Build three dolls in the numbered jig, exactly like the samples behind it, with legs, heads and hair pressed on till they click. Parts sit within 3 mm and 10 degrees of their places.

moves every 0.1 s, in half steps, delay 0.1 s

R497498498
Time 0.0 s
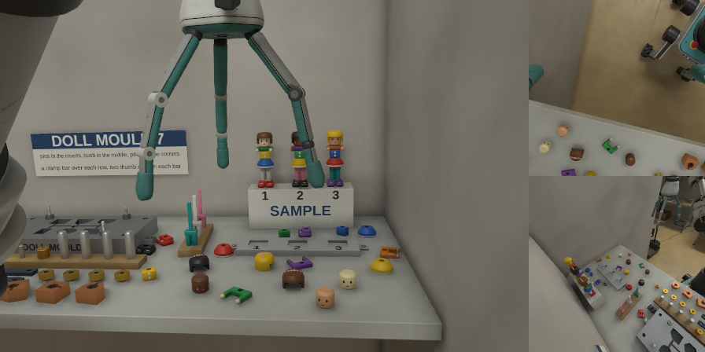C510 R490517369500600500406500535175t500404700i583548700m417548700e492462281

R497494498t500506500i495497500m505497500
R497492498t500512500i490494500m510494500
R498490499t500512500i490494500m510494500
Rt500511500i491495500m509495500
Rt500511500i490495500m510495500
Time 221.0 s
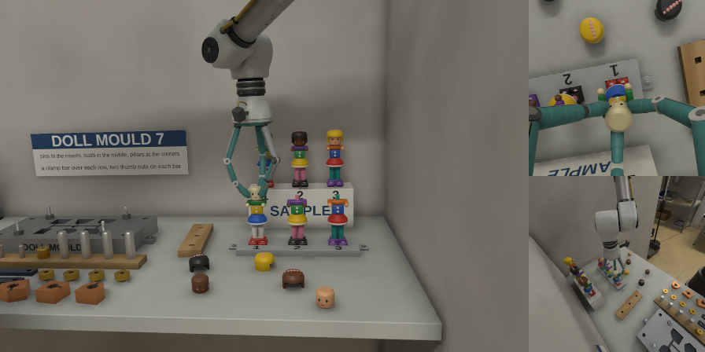C510 R493549480502600499431502573022t500485697i515510698m484510698e529431410

R500524496
hold
R498516496
R498510496
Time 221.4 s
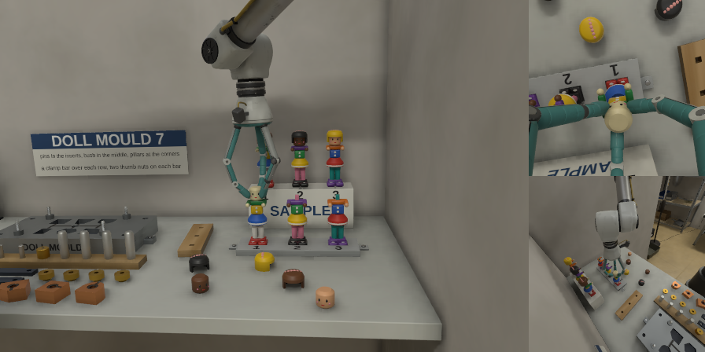C510 R493549480502600499431502572022t500485697i515510697m483510697e529431410

R498504496
R500498496t500527489i465479483m535480484
Rt500509497i487492496m512493496
Rt500499500i500500501m500500501
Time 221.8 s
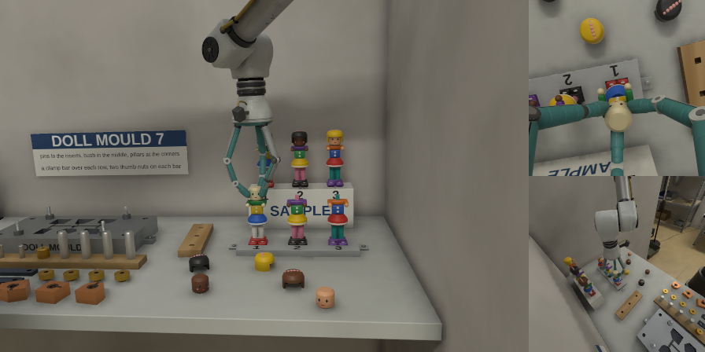C510 R494549479502600498431502572023t500484697i516510698m483510698e529430409

Rt500499500i501500500m499500500
Rt500499500i501501500m499501500
Rt500499499i501501499m499501499
R497498499t500497500i502501500m498502500
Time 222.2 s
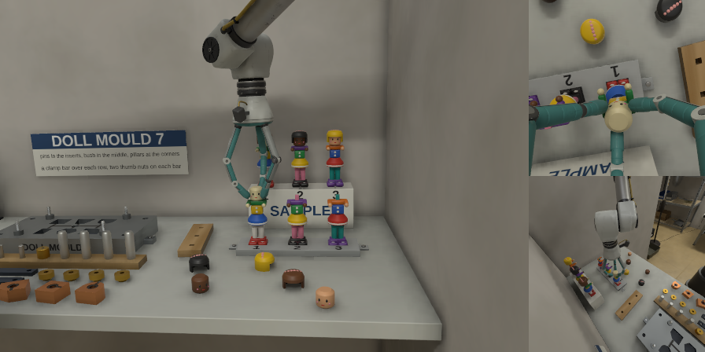C510 R494549479502600498431503572029t500482697i518511698m481511698e529431410

Rt500497500i502501500m498501500
Rt500497500i502501500
Rt500496502i502501501m498500501
Rt500496502i503501501m498501501
Rt500496502m498501501
hold
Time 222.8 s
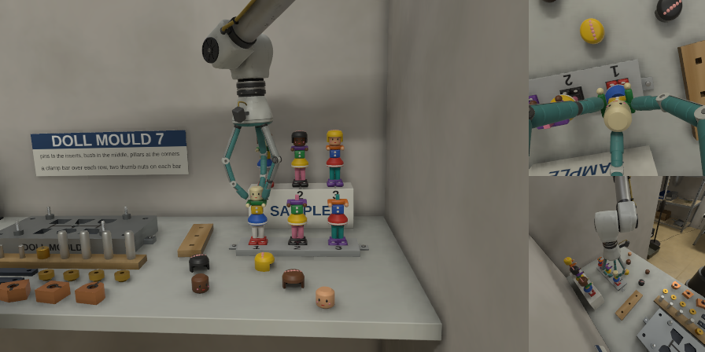C510 R494549479502600498431503573040t500474699i523513699m477513699e529431410

hold
R498470496
R499442494
R505412479500502500500
R514410457500504500500
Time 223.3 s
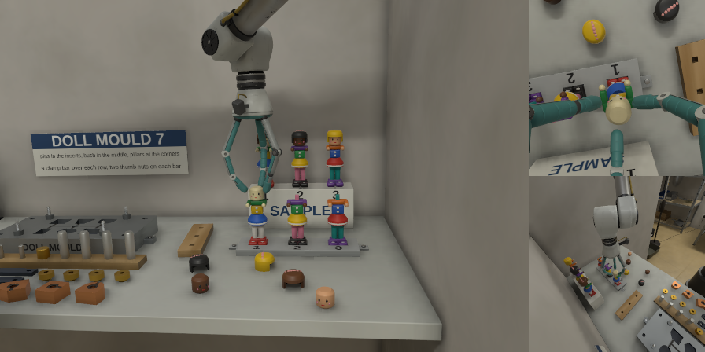C510 R494542479502600498431503573040t500474700i523513699m477513699e530427407

R532448418501508502500e513422428
R546500384501510502500
R556544359502510504500
R557562354502510504500
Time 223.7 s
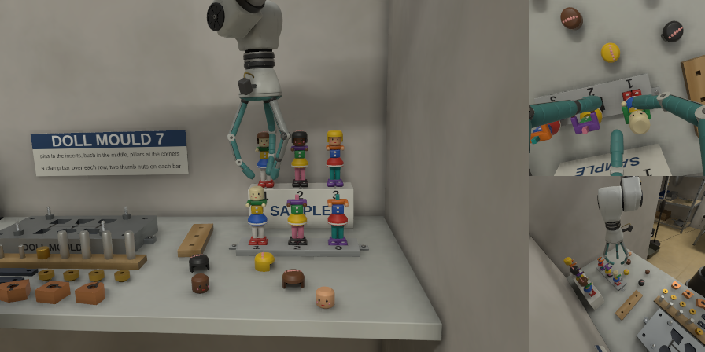C510 R501539463501600499435502576040t500474700i523513699m477513699e532413395

R557570354501508502500
R556572356501508502500e496460462
R556576356
R556578359
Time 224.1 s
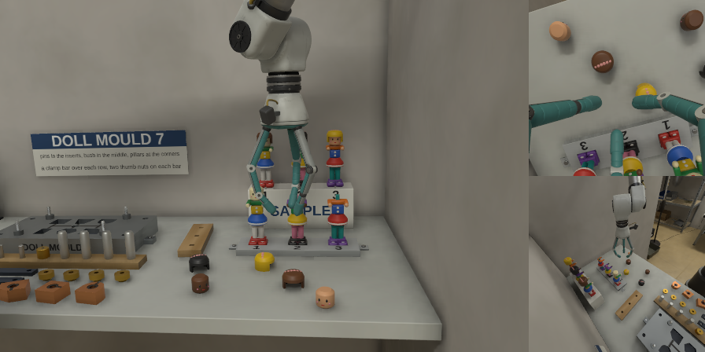C510 R509549442500600500438500579040t500474700i523513699m477513699e531405389

R551580363
R548578374
R535566399
R525552426
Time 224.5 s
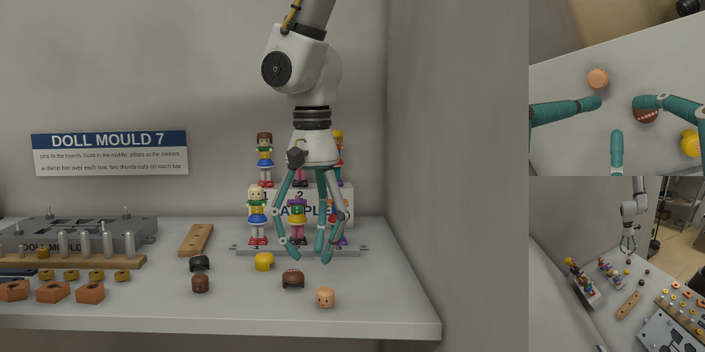C510 R519564418500600500439500579040t500474700i523513699m477513699e532406384

R510532459
hold
hold
hold
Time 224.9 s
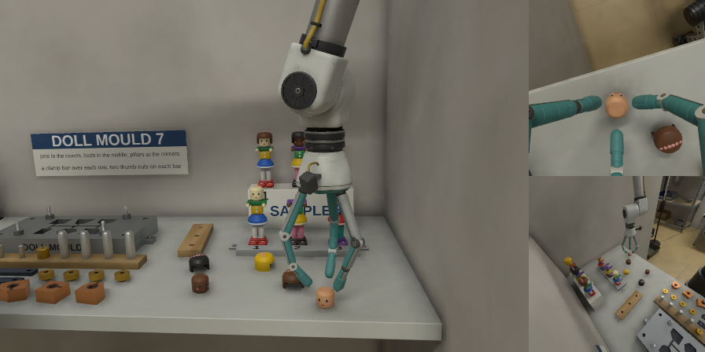C510 R521568413500600500439500579040t500474700i523513699m477513699e532409384

R499498498
hold
R499504498
R498514501
R499524503501498497500
R499530503
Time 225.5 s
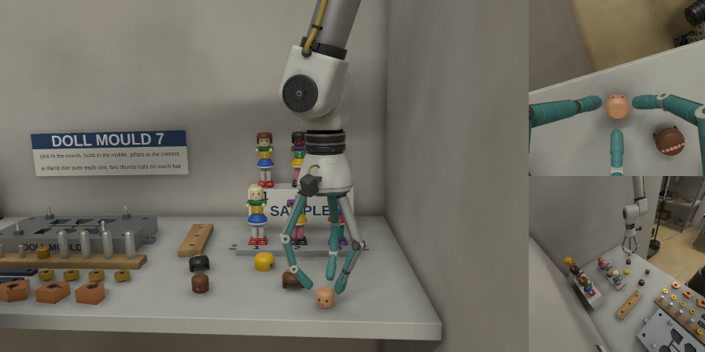C510 R521570413500600500439500579040t500474700i523513699m477513699e532410384

R498530501
R497524499500500500500
R496514500
R497506499
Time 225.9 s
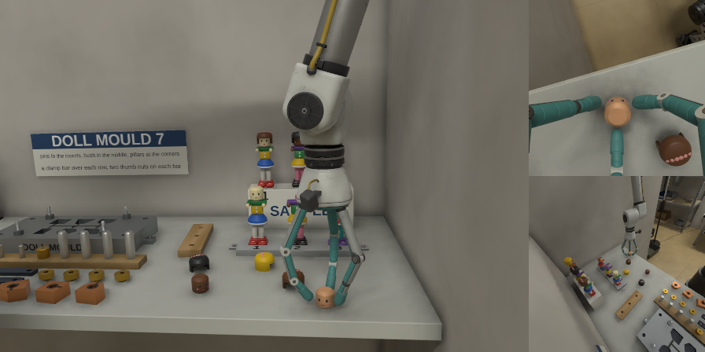C510 R521575413500600500438500579040t500474700i523513699m477513699e533415386

hold
hold
Rt500505500i496498500m504498500
hold
Rt500505500i496498500m504498500
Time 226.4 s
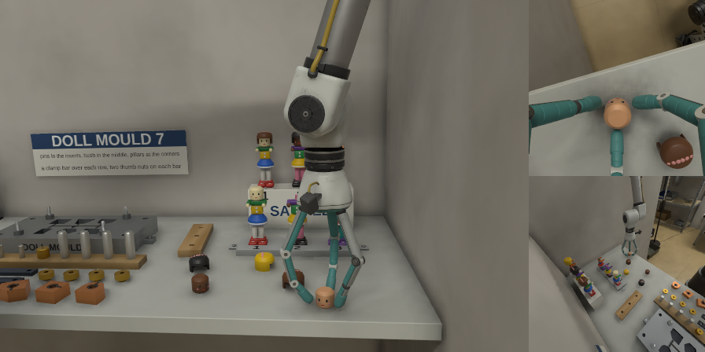C510 R521575413500600500438500579035t500477700i521512699m479512699e533416386

Rt500505500i496498500m504498500
Rt500505500i496498500m504498500
Rt500501500i501500500m504498500
Rt500503499i497497499m503498499
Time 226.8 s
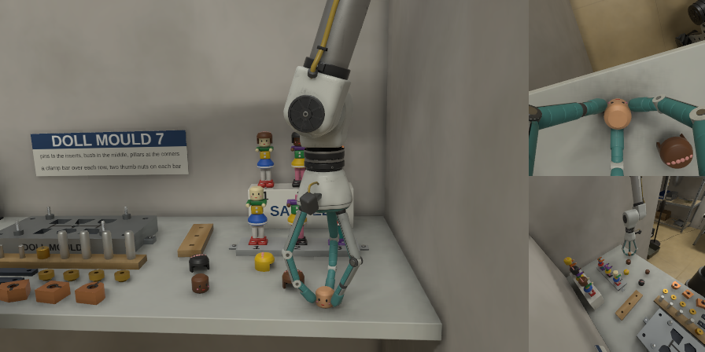C510 R521575413500600500438500579028t500481700i518511700m483511699e533416386

Rt500507497i491494497m507495497
Rt500507498m506496498
Rt500505499i493496498m504497499
hold
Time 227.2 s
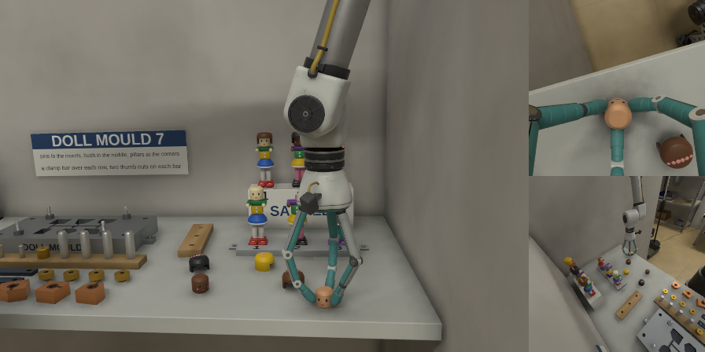C510 R521575413500600500438500579026t500482699i517511699m484510699e533416386

Rm505497498
hold
Rm506496498
Rt500505498
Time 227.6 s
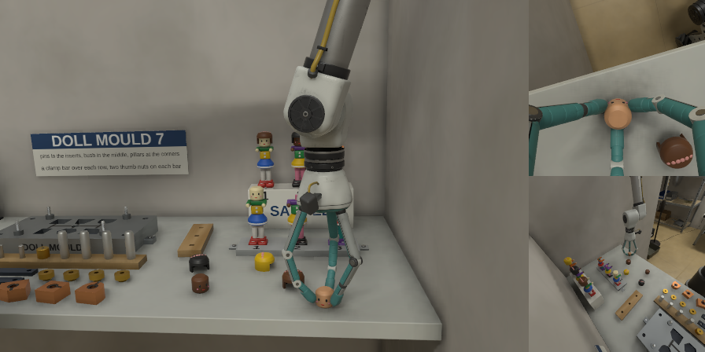C510 R521575413500600500438500579026t500482700i517511699m483510699e533416386

Ri493495498
hold
Rt500506499
Rm507496498
